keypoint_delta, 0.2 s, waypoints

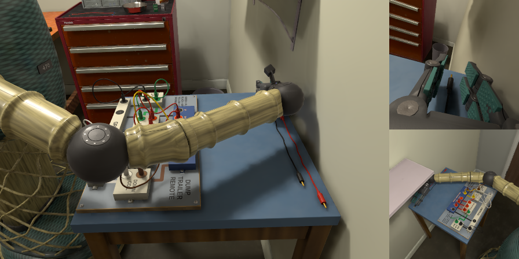R 226 449 867, 0 34 94, 100 0 1, 35. Camera 493, -2 58 82, 100 3 0

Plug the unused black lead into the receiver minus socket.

R502505500512500500484501500
